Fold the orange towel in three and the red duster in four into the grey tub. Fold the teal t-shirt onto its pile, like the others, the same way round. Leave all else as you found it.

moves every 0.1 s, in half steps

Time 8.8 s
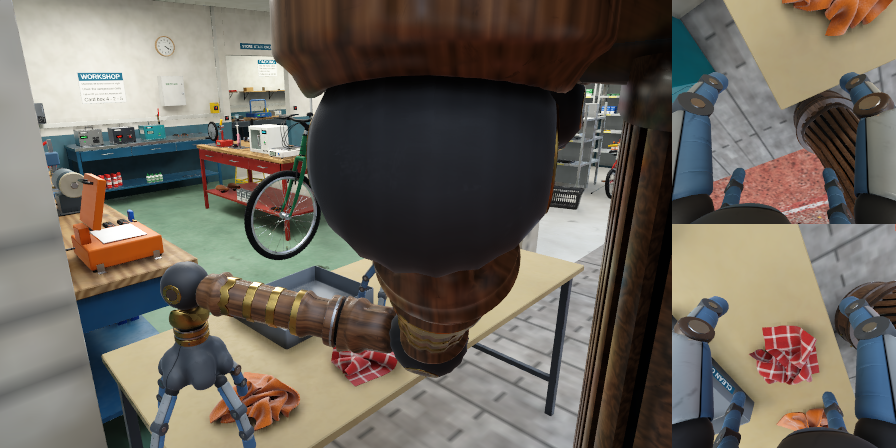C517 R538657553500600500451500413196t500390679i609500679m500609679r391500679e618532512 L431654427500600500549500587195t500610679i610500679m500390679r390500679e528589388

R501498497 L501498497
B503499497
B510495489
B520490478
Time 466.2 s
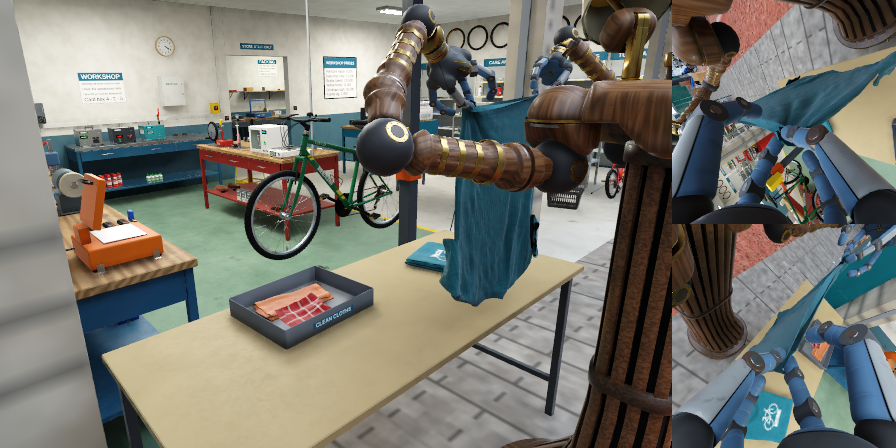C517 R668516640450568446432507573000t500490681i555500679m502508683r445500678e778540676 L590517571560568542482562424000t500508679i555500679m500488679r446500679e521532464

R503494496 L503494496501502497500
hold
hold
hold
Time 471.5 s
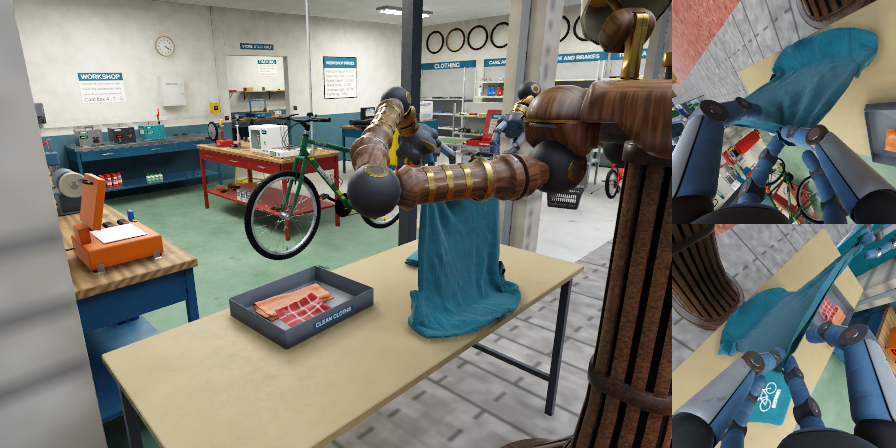C517 R646571664453579461434498575000t500490682i555500679m502508683r445500678e770567681 L570571596545578542474557422000t500508679i555500679m500488679r446500679e517555471

R465550537509502500500 L465550537501496511500
R464550540511504499500 L464550540501496511500
R464548540511504499500e477508511 L462548541501496511500e493506530
R464550540511504499500e477508511 L464548540501498511500e494504529
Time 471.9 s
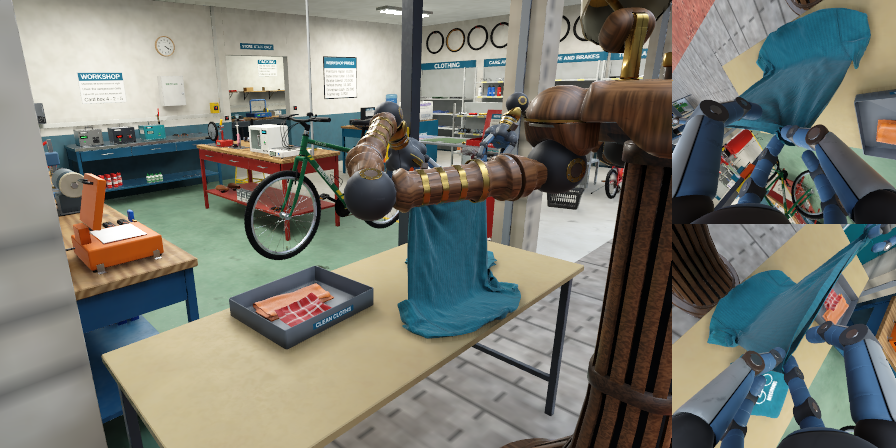C517 R638583674453582467435494576000t500490682i555500679m502507683r445500678e764571683 L561584606539582543471555421000t500508679i555500679m500488679r446500679e515558477

R464548540511504499500e472512511 L464548540501498511500e494508532
R464548540511502499500e470514511 L464550540501496511500e492510533
R464548540511502499500e470514511 L464550540501496511500e494510534
R464548540509504500500e471512510 L463548543500496509500e494512534
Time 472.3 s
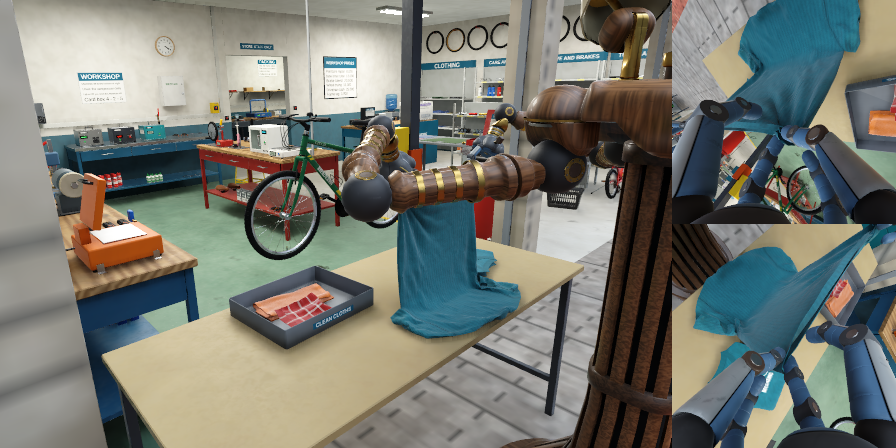C517 R629594683453584473436489576000t500490682i555500679m502507683r445500678e758574685 L553595616533584543469553421000t500508679i555500679m500488679r446500679e514560484

R463550538509504500500 L465548542500496509500e494512538
R464550540511504499500 L464548540501498511500e495512536
R464548540511504499500 L464548540501498511500e496516533
R463548538511504499500 L466550539501496511500e497514535
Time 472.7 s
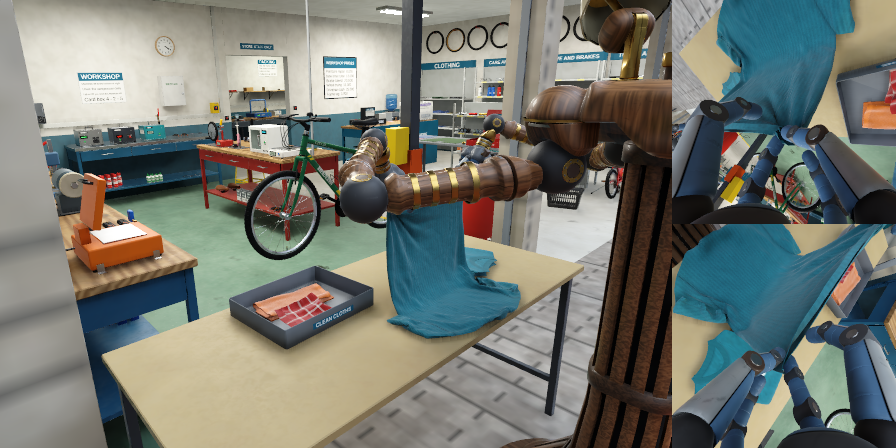C517 R621606693454586480438485577000t500490682i555500679m502507683r445500678e752576687 L544607625527586543467550420000t500508679i555500679m500488679r446500679e513563491

R465550537511502499500 L466550539503496510500e498514532
R465550537510502502500 L463550538503496510500
R465550537510504502500 L464552540503496510500
R465552537510504502500 L465554542503498510500
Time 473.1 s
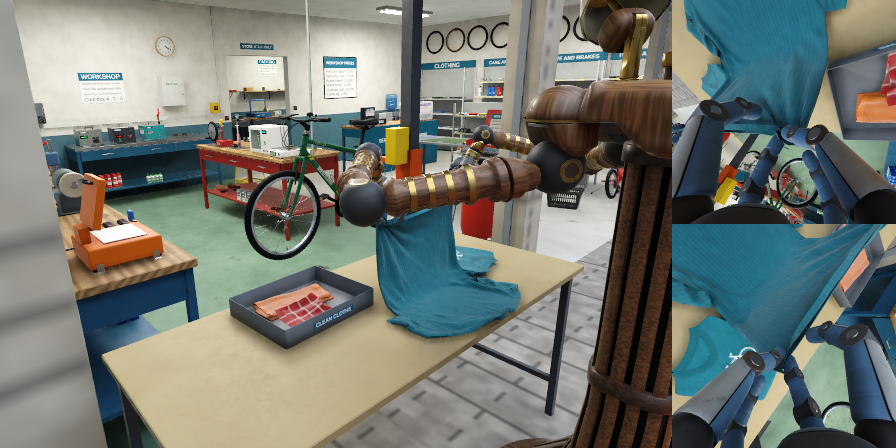C517 R612618702453587486439480576000t500490682i555500679m502507683r445500678e745580689 L536619635520587545465549420000t500508679i555500679m500488679r446500679e513567498

R466552539510504502500 L463556543503498510500e502520539
R468550538510504502500 L460558542503496510500e502518541
R467550536512504501500 L461558544503496510500e504524540
R465550537512502501500 L461560544503496510500e506526548
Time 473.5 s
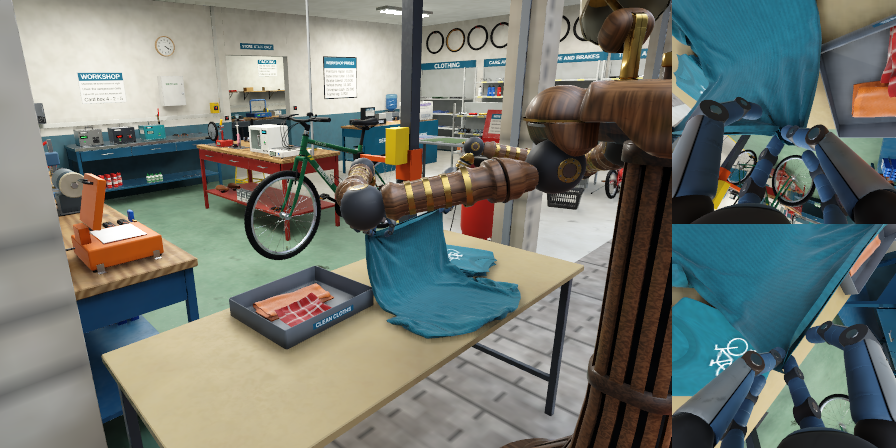C517 R604630711453588493440474576000t500489682i555500679m502507683r445500678e739585689 L527633645514588546463548420000t500508679i555500679m500488679r446500679e513572507

R465552537510502502500 L459558544503496510500e507526546
R465550537510504502500 L461558544503496510500e509526549
R466550539510504502500 L463556543503496510500e509526547
R466552539510504502500 L463556543503496512500e510522548
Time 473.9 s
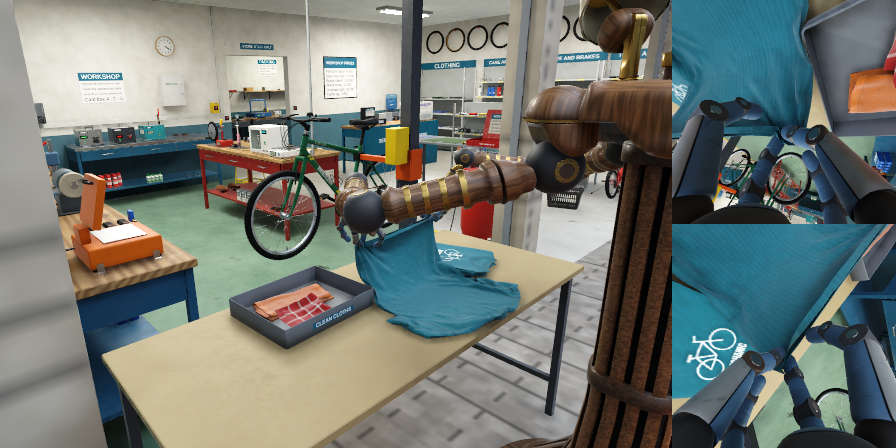C517 R596643720452588499441469575000t500489682i555500679m502507683r445500678e731589689 L518647655507588547462546420000t500508679i555500679m500488679r446500679e515578516

R466552539510504502500 L464554540503498512500
R466548539510504502500e455512500 L466550539503498510500
R465550537512504501500e453514499 L467548536503496510500
R465550537512504501500e452516497 L468544536504496509500
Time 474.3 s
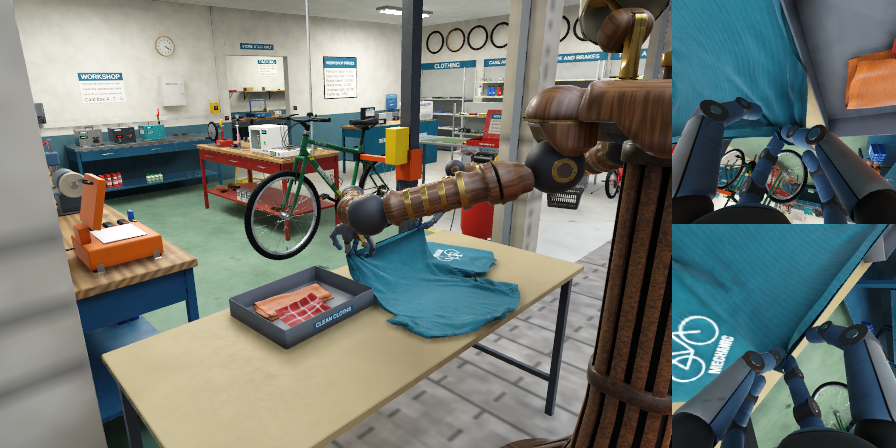C517 R588655729452588506443464574000t500489682i555500679m502507683r445500678e722592689 L510659664500588548459544420000t500508679i555500679m500488679r446500679e518582525

R465550537510504502500e449516496 L471540532504496509500
R464548540510504502500e446514495 L472534529503496510500
R463548538510502502500e441514493 L476528528503498510500
R463550538509502500500e437512491 L478526524502498508500
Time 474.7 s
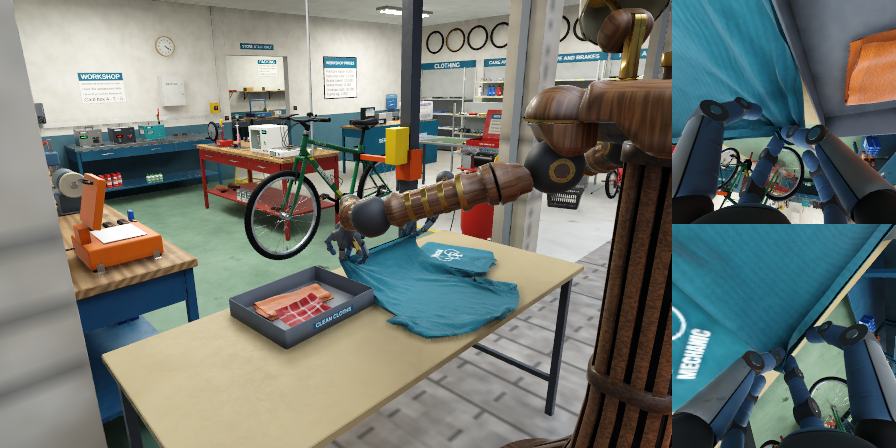C517 R580666738452587512444459572000t500489682i555500679m502507683r445500678e711595688 L504667671494587550458543420000t500508679i555500679m500488679r446500679e521586533

R463550538509504500500e431508491 L482524522
R463548538508504498500e425508488 L483522520499498503500
R461548539508504498500e417508485 L483520520499498503500
R460546537510504497500 L486518518
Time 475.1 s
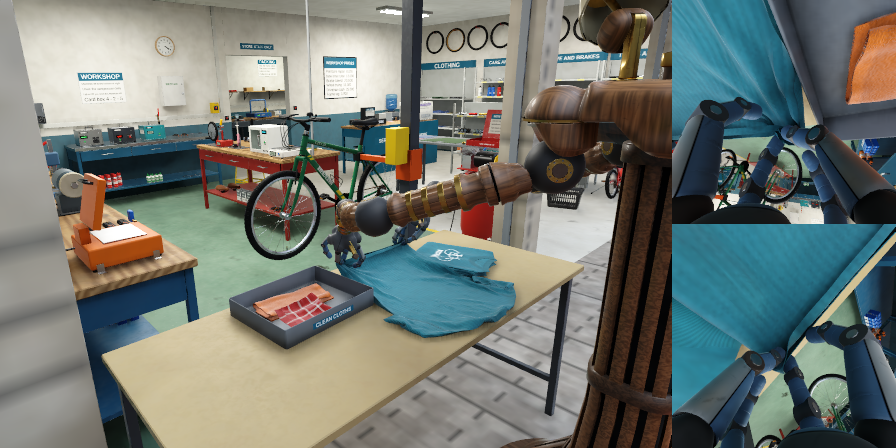C517 R571679747454587517444456571000t500489682i555500679m502507683r445500678e696597686 L500673676493587549458542419000t500508679i555500679m500488679r446500679e523588540

R463542534 L489514514499498503500
R468536529506502499500 L492508511
R476528523506504499500 L494506505
R483518515506504499500 L497502504501500502500
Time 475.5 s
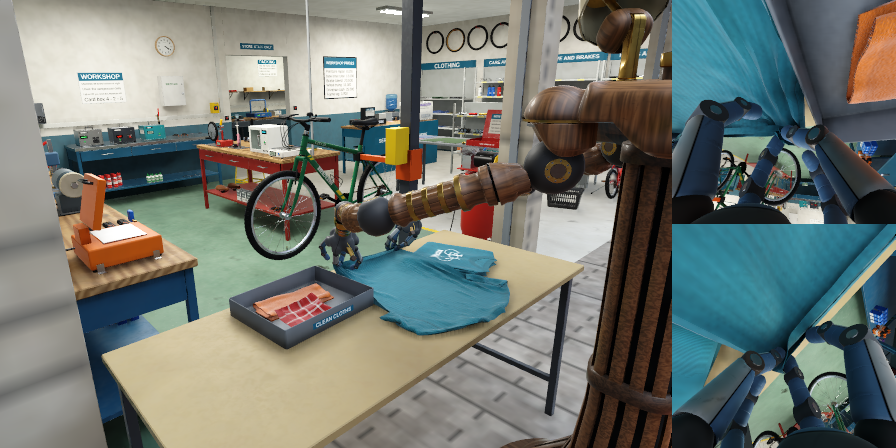C517 R564687754456587521445455570000t500489682i555500679m502507683r445500678e681597682 L498675679492587548458541419000t500508679i555500679m500488679r446500679e525589544

R492506506 L501500502
hold
hold
hold
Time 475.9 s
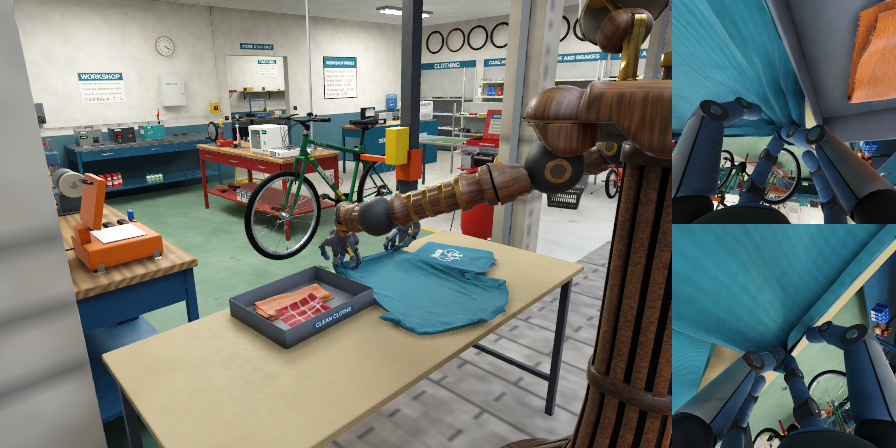C517 R563687755456587523445454570000t500489682i555500679m502507683r445500678e678597681 L498675679491587548458541419000t500508679i555500679m500488679r446500679e526589545

hold
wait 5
Rt500497498m498496498
Rt500490501m498507503
Rt500490501
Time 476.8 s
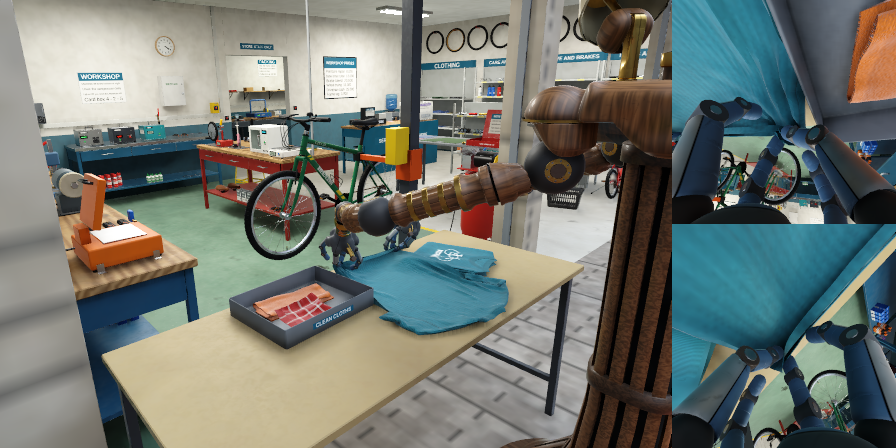C517 R563687755456587523445454570006t500483682i555500679m501509683r445500678e678597681 L498675679491587548458541419000t500508679i555500679m500488679r446500679e526589545

R503496496t500490500
Rt500490499m500507502
Rt500490499m500507503
R501496497t500490498m500507502
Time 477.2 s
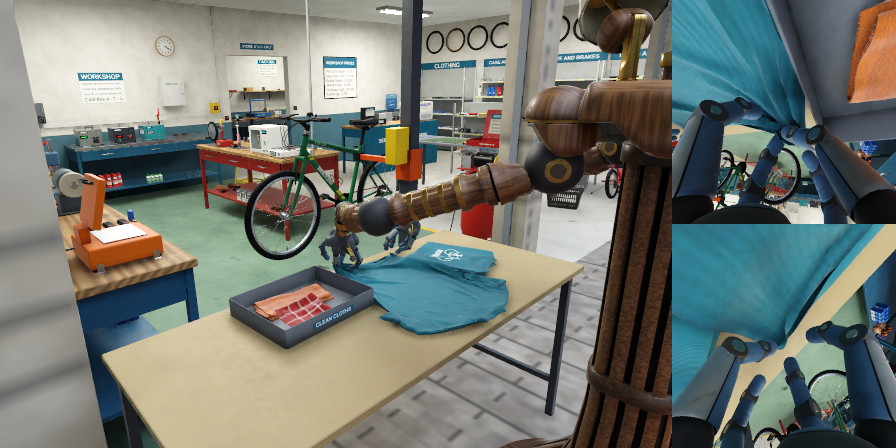C517 R563687755456587523445454570025t500471681i555500679m500515686r445500678e678597681 L498675679491587548458541419000t500508679i555500679m500488679r446500679e526589545

Rt500490497m500507502
Rt500489498m500507502
Rt500489500m500507502
Rm500507501
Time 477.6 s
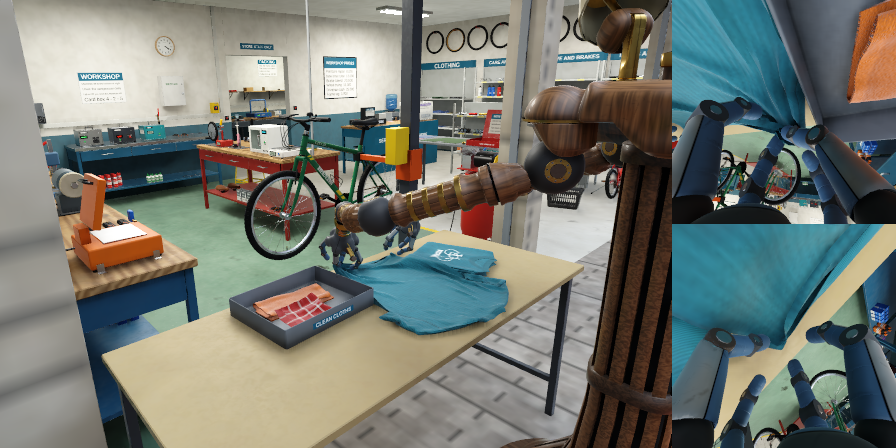C517 R563687755456587523445454570046t500457679i555500679m500523688r445500678e678597681 L498675679491587548458541419000t500508679i555500679m500488679r446500679e526589545

Rt500496500m500507501
Rm500507501
R503494496m500508501
R505480496499500498500m500508501
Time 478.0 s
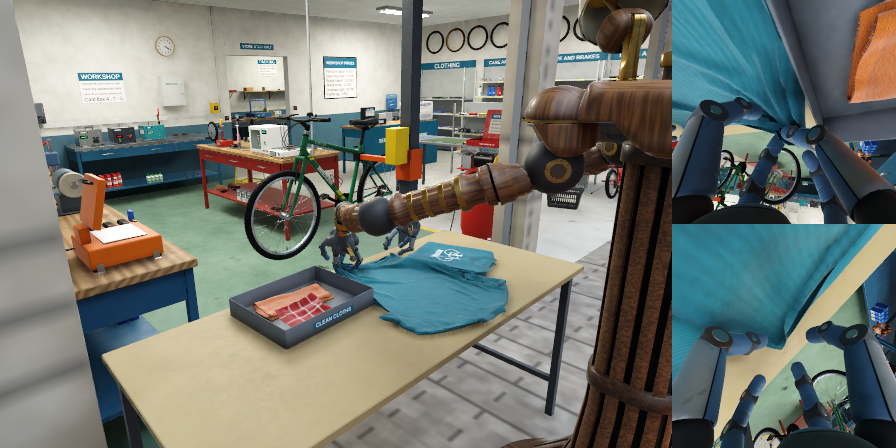C517 R563687755456587523445454570056t500455679i555500679m500531689r445500678e678597681 L498675679491587548458541419000t500508679i555500679m500488679r446500679e526589545

R506464495m500508500
R506456495497498499500m500508500
R506458495497498499500m500508500
R506458495496500497500m500508500e494476505
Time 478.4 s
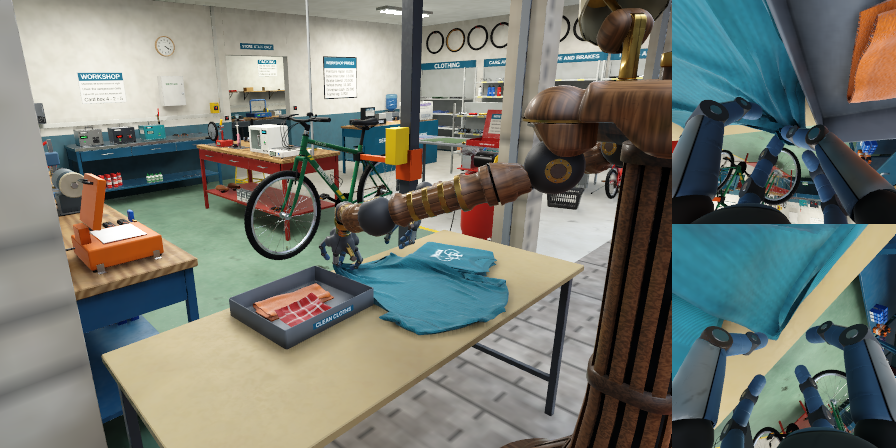C517 R564678754457588521444456570065t500455679i555500679m500540689r445500678e681594683 L498675679491587548458541419000t500508679i555500679m500488679r446500679e526589545

R505462493m500508500e493474508
R505474496m500508499e490486503
Rm500507499
Rm500507499
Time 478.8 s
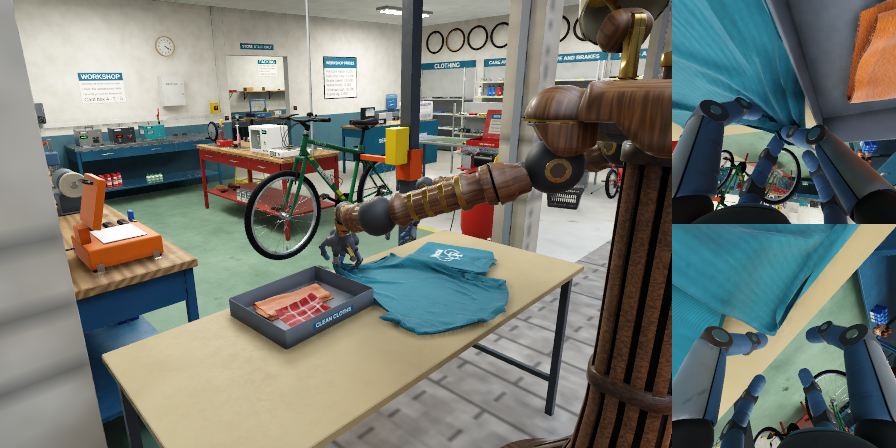C517 R565674754458588520444457570074t500455679i555500679m500548688r445500678e683591685 L498675679491587548458541419000t500508679i555500679m500488679r446500679e526589545

Rm500507499
R502496495500498500500t500510500i537500503m500485491r463500504
R508482476501494497500i583500485r417500486
R516466454500490496500i577500482r418500479
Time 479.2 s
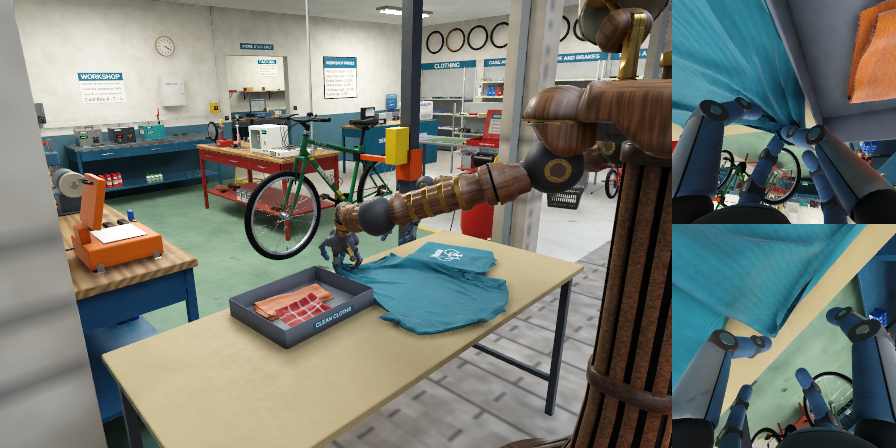C517 R566672750458589519441457569054t500464679i610500679m500537680r389500679e685591686 L498675679491587548458541419000t500508679i555500679m500488679r446500679e526589545

R521452434500486491500
R525444419499482489500i516500489r481500486e536474518
R523442411498478487500i512500491r493500494
R521448407498478487500
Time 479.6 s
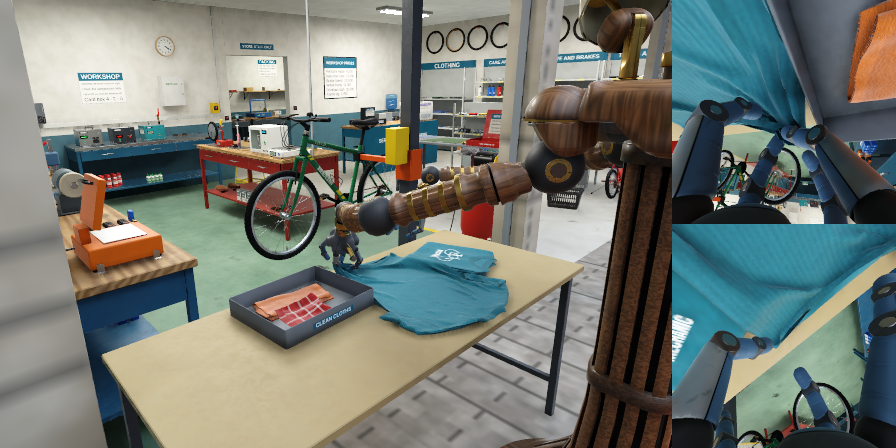C517 R571661733463592514429462559050t500465679i643500660m500535679r357500661e696586690 L498675679491587548458541419000t500508679i555500679m500488679r446500679e526589545

R519456406498478487500r495500496
R519466406497478486500r498500498e502476508
R516478405498478487500e496478506
R513486404499476489500r498500498e495488503
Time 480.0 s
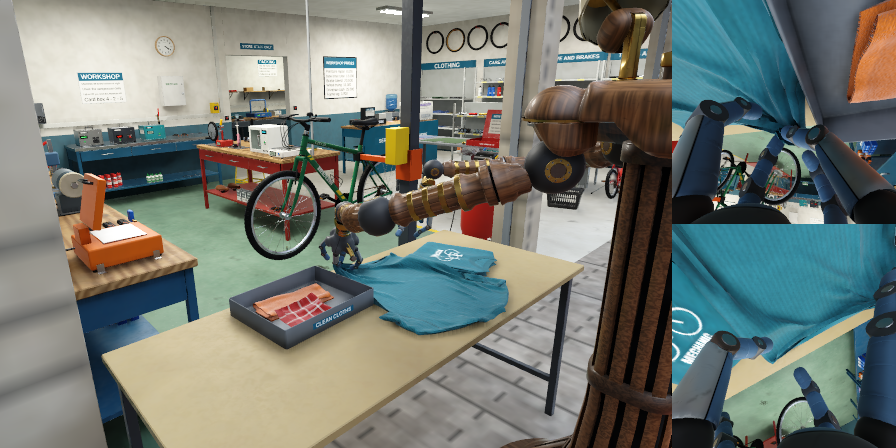C517 R574654712469595509417468547050t500465679i646500658m500535679r356500660e700582692 L498675679491587548458541419000t500508679i555500679m500488679r446500679e526589545

R514494402497472490500e494494501
R512500398496470493500
R510502397498470492500
R507504396498470492500
